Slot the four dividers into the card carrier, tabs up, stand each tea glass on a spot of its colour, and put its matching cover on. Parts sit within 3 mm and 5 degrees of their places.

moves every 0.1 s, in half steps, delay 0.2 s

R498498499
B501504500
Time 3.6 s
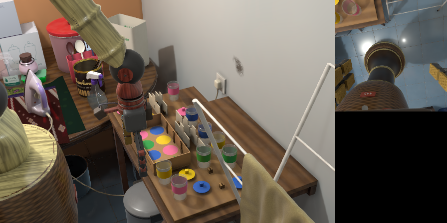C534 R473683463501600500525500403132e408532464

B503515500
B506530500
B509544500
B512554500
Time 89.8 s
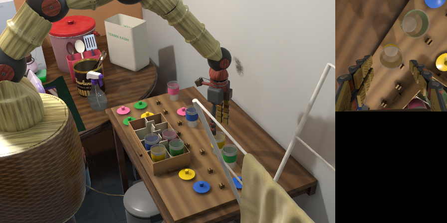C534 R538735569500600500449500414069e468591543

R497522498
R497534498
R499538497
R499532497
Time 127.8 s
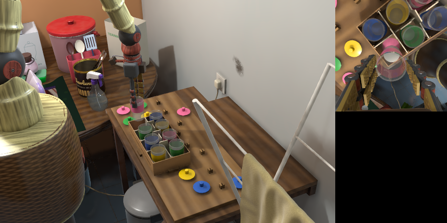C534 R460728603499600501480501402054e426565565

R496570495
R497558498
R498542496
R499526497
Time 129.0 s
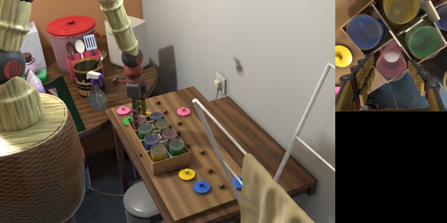C534 R460745603500600502480502402065e433580572

R498480499
R497464501500500500465
R499444511
R496440523
R496448555
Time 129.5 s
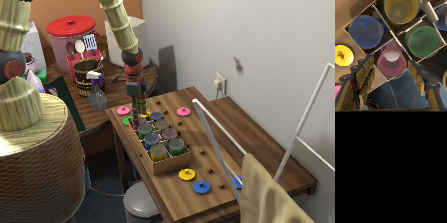C534 R460741604500600502480502402065e431575570

R494466587
R494488612
R492506622500498500500
R492518622
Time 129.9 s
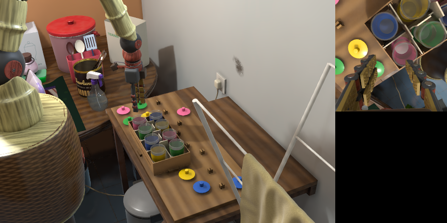C534 R459732620500600501480501402043e426574576

R493524621
R493530613
R493536602502498501500
R492538583
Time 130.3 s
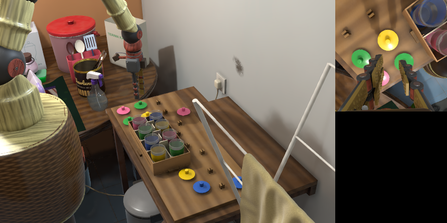C534 R458738645500600500481500402030e424586589

R496536564503500499500
R497530537
R499522518
R498510503
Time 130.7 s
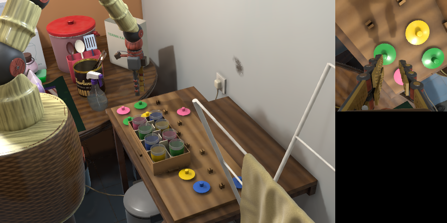C534 R457746659500600500482500402030e423598597

hold
hold
hold
hold
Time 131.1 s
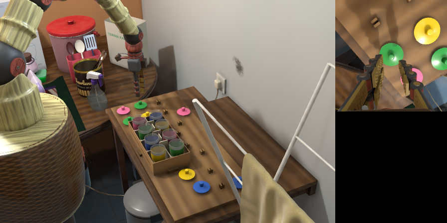C534 R457748660500600501482501402030e423599598

hold
hold
R501496498
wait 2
R499496497
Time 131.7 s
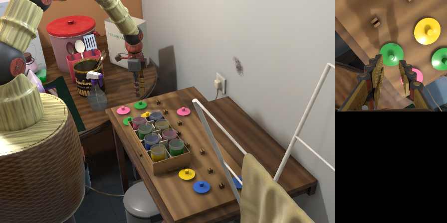C534 R457748660500600501482501402030e424600598

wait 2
R498512496
R498528496
R498546496
R500550500
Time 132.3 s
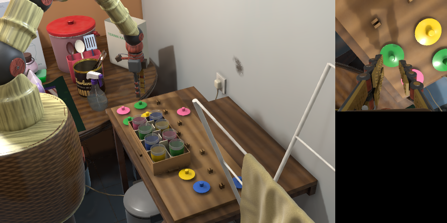C534 R457752660500600501482501402030e424602598

R498544496
R498528496
R499508497
hold
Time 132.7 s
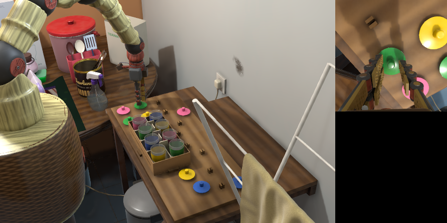C534 R457760661500600501482501402030e425609600

hold
R499496497500500500479
hold
hold
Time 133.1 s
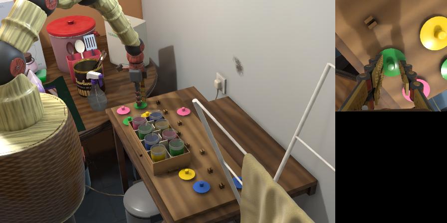C534 R457760660500600501482501402030e425610600

R498496499
hold
hold
hold
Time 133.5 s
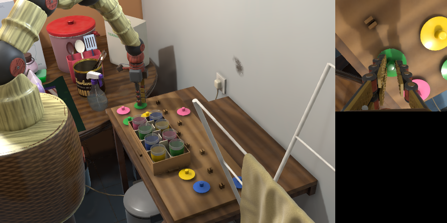C534 R457761660500600501482501402013e425610600

hold
R499496497500500500495
R499496497500500500504
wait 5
R498478496
R499458495
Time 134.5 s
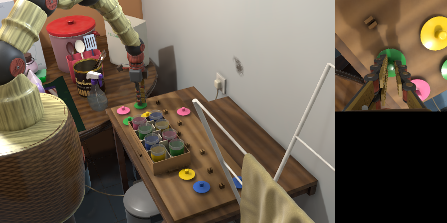C534 R457761660500600501482501402013e425610600

R507432479
R516422456
R529420425
R537428399
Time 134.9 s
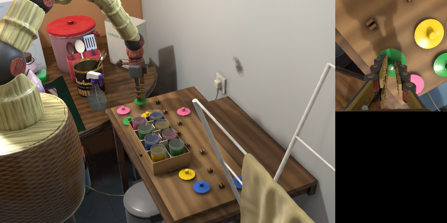C534 R459748655500600502482502402013e425599596

R544440382
R546450379
R546460374
R547466373
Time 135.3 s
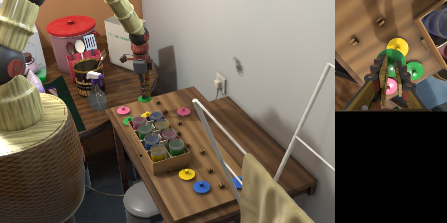C534 R467738635500600502482502402013e430584583

R547470373
R548474371498502499500
R550478372
R549482369
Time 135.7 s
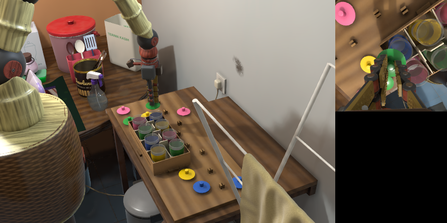C534 R477732610500600502481502402013e436575568

R549486369
R548488371
R549492374
R546498379
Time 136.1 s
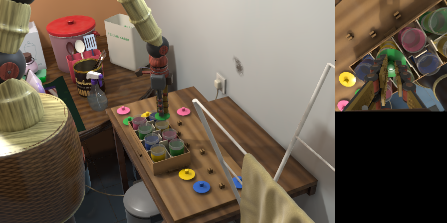C534 R489729581500600502481502402013e443570553

R539504396
R532508417
R521512443
R513514466498502499500
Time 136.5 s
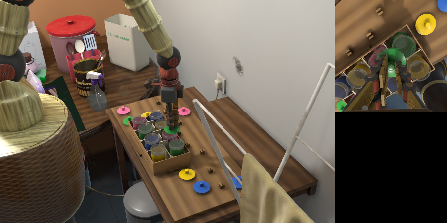C534 R496730563500600502481502402013e448570541

R504510484
hold
hold
hold
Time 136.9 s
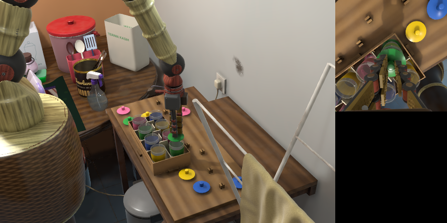C534 R498733559500600501480501402013e451571539

R499508495
R500520496
R500528496
R501526498
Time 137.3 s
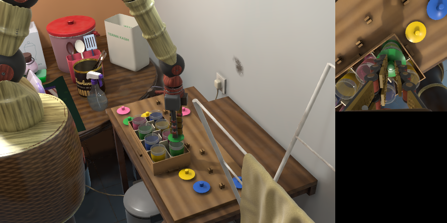C534 R498735558500600501480501402013e452573540

R498520496498500499500
R497510498498500499510
R498502499
hold
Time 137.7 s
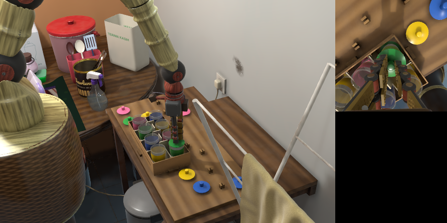C534 R498739558500600500480500402013e454577541

hold
hold
hold
hold
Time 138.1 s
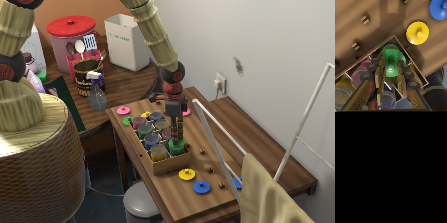C534 R498740558500600500480500402023e454577541

hold
R498480496
R500460496500500500506
R513444489
R529442477
R562458460502498501500
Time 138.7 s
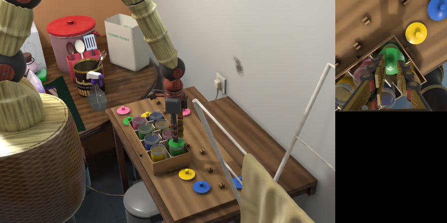C534 R500732557500600500480500402025e451572539

R591478441
R607504430
R613518427
R611530427
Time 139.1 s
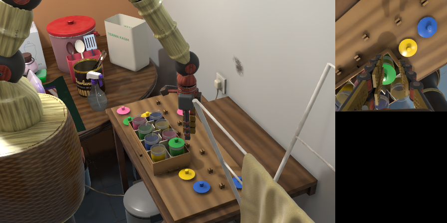C534 R516729548500600501481501402029e457574532

R608536428499498497500
R604542431
R598546434
R582546445
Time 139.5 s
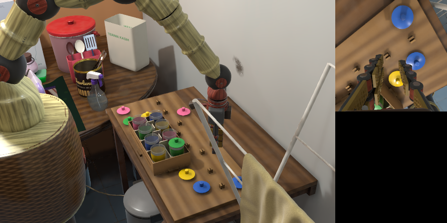C534 R538736534499600501481501402029e470588523

R563544458
R540536474
R521526487
R505514496
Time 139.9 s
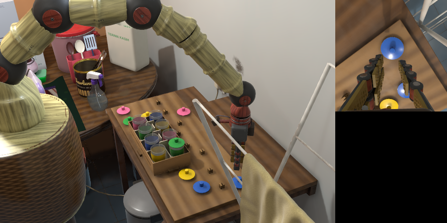C534 R553746524499600501481501402029e478602518

hold
hold
hold
hold
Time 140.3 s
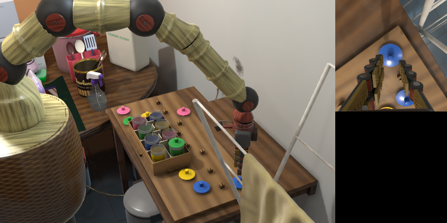C534 R554748524500600500482500402029e478604518

hold
hold
R496496502
hold
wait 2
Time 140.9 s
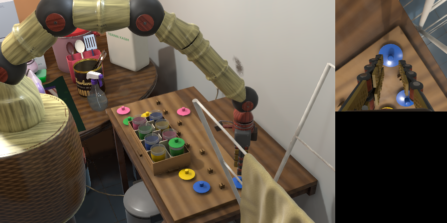C534 R553748524500600500482500402029e478604518

R498512499
R498530499
R497548501
R497552501
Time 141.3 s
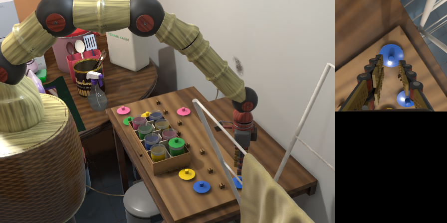C534 R553752524500600500482500402029e479607518

R497542501
R497526498
R498510499
hold
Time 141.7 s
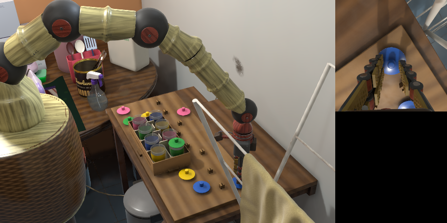C534 R554760524500600500482500402029e481614518

hold
R498496499500498500480
hold
R498496499500500500500
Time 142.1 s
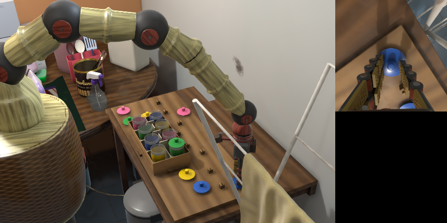C534 R554761524500600500482500402029e481615518

R497496501
hold
hold
hold
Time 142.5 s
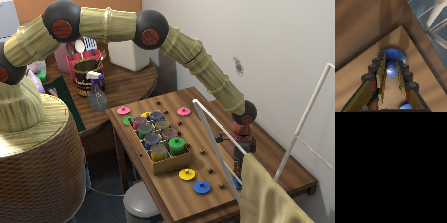C534 R554761524500600500482500402013e481615519

hold
R498496499500500500495
hold
R498496499500500500504
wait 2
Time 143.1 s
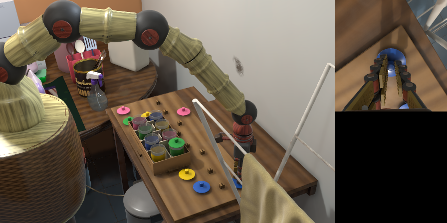C534 R554761524500600500482500402013e481615518

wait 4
R497482501
R495464501
R485444514
R468438532
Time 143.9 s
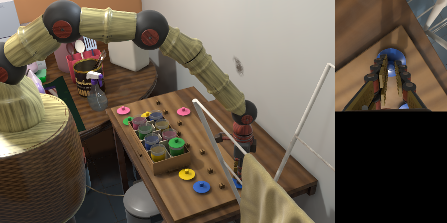C534 R553758524500600500482500402013e480612519

R448438558
R431442576
R422448589
R418456591
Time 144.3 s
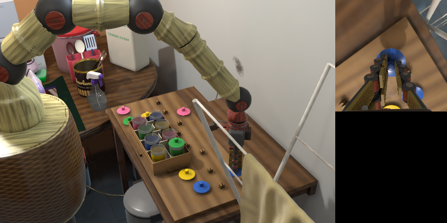C534 R544746534501600500482500402013e474598525

R417462593
R415466592
R415468592502498501500
R415470592
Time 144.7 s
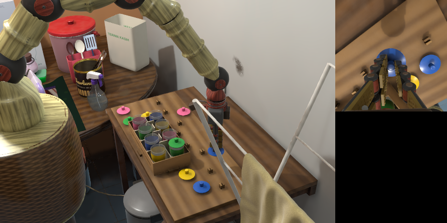C534 R528739553501600500482500402013e465586536

R414472594
R414476594
R414478594
R414480594
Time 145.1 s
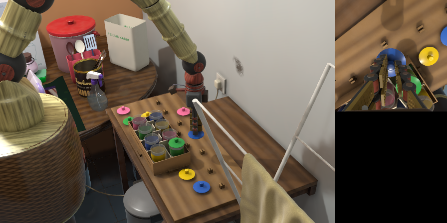C534 R513734570501600500483500401013e455578547

R414482594501498503500
R417484593
R419490590
R424492585
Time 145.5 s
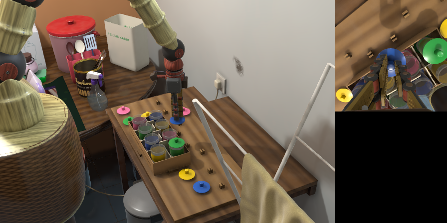C534 R493731592501600500484500401013e445574558

R433498572
R447502557
R465508537
R478510522
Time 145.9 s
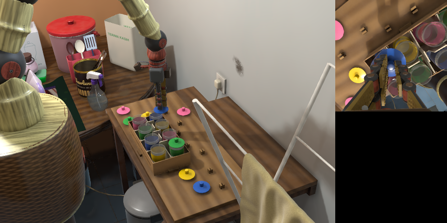C534 R480730607500600500484500401013e437574567

R491508508
hold
hold
hold
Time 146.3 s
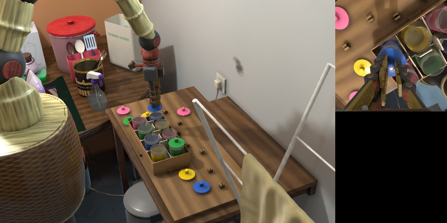C534 R477733611500600500484500401013e436575569

hold
hold
R498496496
R499496495
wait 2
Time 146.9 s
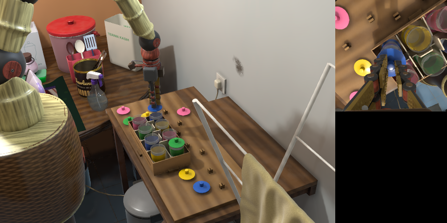C534 R477732610500600500484500401013e436575569

hold
R498508499
R498520499
R499528497
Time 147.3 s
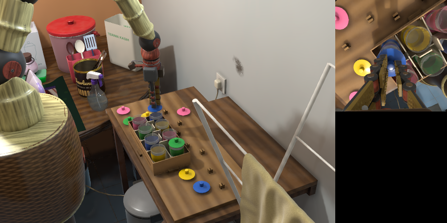C534 R477733610500600500484500401013e436576569

R499526497
R498518496
R498510496501500498510
R498502499
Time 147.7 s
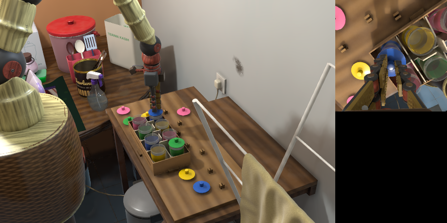C534 R477739610500600500484500401013e438580571

hold
hold
hold
R499496497
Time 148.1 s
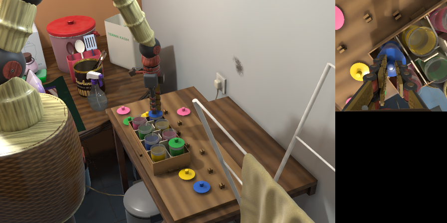C534 R477740610500600500484500401022e438581572

hold
hold
R499480497
R500462500500500500506
R508444507
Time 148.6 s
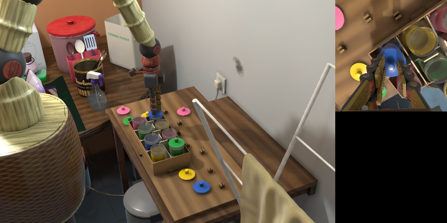C534 R477739610500600500484500401023e438580571

R514444515
R537460540
R558488561
R574518577499498502500
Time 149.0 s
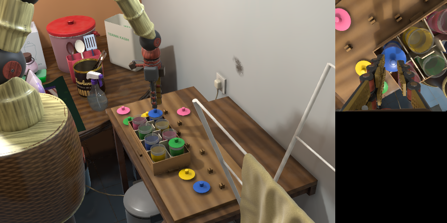C534 R479730613500600501484501401024e437575570

R580536585
R577548583
R568552574
R556550560504498498500
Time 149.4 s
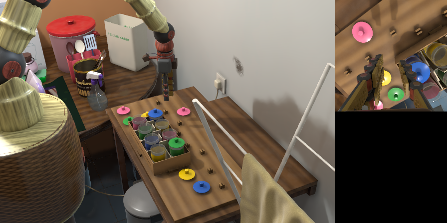C534 R496736631499600499485499401029e445591579

R543544545
R528534528
R515522513
R507510504
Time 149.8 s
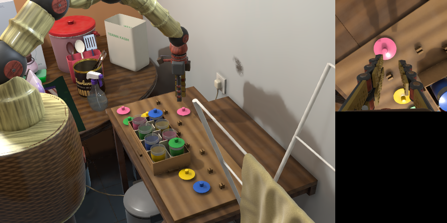C534 R506745641499600500486500401029e450608584

R502500501
hold
hold
R499512497
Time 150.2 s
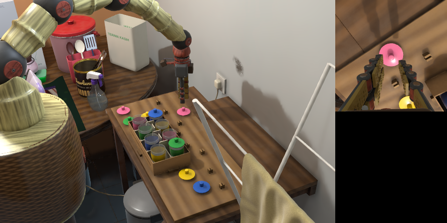C534 R507748643500600501486501401029e450610585

R499528497
R498546496
R498550499
R498544496
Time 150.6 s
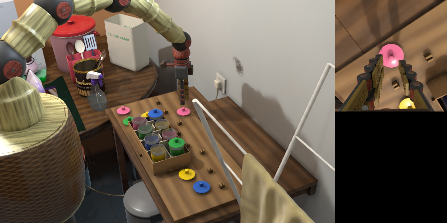C534 R507753643500600501486501401029e451614585

R498528496
R498510496
hold
hold
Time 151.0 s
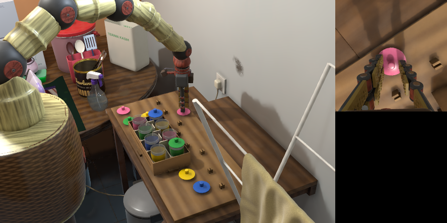C534 R507760643500600501486500401029e452620586

R498494499500500500480
hold
R499496497
hold
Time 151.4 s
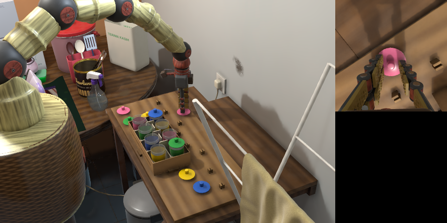C534 R507760643500600501486501401029e452620586

hold
hold
hold
hold
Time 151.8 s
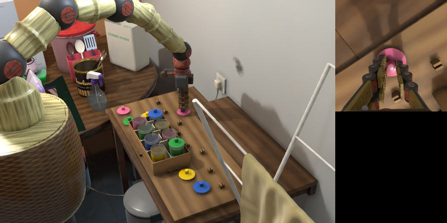C534 R507760643500600501486501401014e452620586

R498496499501500498495
hold
hold
R498496496
